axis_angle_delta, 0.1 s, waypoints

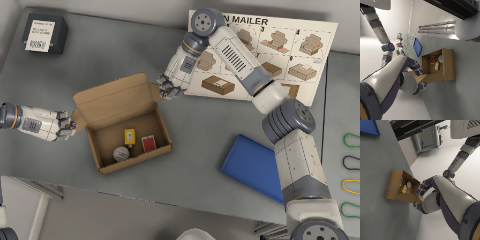R 596 -87 204, 21 54 -82, -92 39 2, 25, tips 15 27 125, 24 67 125, 6 67 126, -10 40 66, -21 39 60. L 567 213 212, 37 -44 -82, 75 66 -2, 26, tips 15 -26 124, 24 -67 125, 6 -67 126, -10 -40 66, -22 -39 60. Camera 129 4 1245, 32 -9 -94, -29 -96 -1

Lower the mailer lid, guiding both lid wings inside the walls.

right position: 0.3 0.7 -1.2; rotation: -0.05 -0.01 1.00 0.5; gripper: 2.6; thumb: 0.0 0.0 0.0; index: 0.0 0.0 0.0; middle: 0.0 0.0 0.0; little: 0.0 0.0 0.0
left position: 0.5 -0.8 -1.2; rotation: -0.28 0.94 0.19 0.6; gripper: 2.6; thumb: 0.0 0.0 0.0; index: 0.0 0.1 0.0; middle: 0.0 0.0 0.0; ring: 0.0 0.0 0.0; little: 0.0 0.0 -0.1
